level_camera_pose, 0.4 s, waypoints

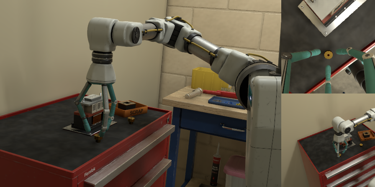R -101 352 1012, 0 100 0, 99 0 -12, 48, tips 0 -30 200, 27 15 199, -27 15 199. Base. Camera 392, 2 22 97, 100 -7 0
R475588503500600500599500488048t500500500i500500500m500500500 B500500500

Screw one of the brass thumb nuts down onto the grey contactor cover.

R475592503500600500599500488035t500507499i494496499m505497500
